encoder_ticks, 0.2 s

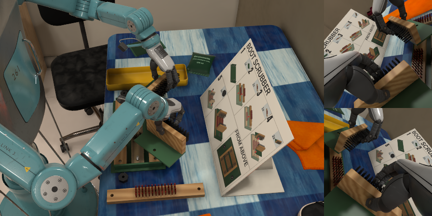R joints 49 26 -44 95 46 -71 2, 542 -98 890, 0 1 -100, 74 67 0, 36, tips 15 20 124, 24 72 126, 7 72 125. L joints 54 30 -53 95 50 -66 7, 541 95 891, 0 0 -100, -74 68 0, 37, tips 15 -21 124, 24 -73 126, 7 -73 125. Torso joints 313. Base. Camera 488 -765 1677, 4 69 -73, 100 -7 -2
2604,2341,1545,3129,2574,1239,2073,36,15,20,124,24,72,126,7,72,125,2667,2386,1443,3128,2620,1296,2127,37,15,-21,124,24,-73,126,7,-73,125,313,0,0,2048

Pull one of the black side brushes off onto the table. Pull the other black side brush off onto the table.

2615,2292,1551,3080,2447,1224,2223,22,16,36,121,23,64,124,6,66,124,2675,2334,1449,3077,2492,1265,2286,22,16,-37,121,23,-65,124,6,-65,123,313,0,0,2048
